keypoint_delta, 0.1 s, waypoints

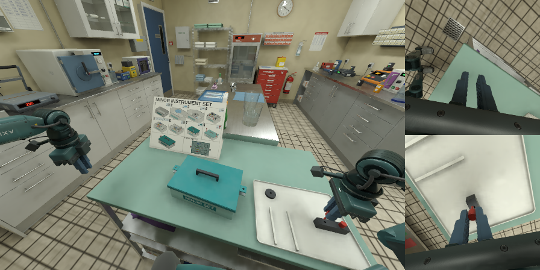R 394 432 211, 1 100 1, 42 -1 91, 13. L -446 394 357, 0 100 1, -11 -1 99, 16. Base. Camera 517, 0 56 83, 100 0 0

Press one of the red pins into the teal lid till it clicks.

R443471521507499511496500488 L501499501499501498499500498 B500500500
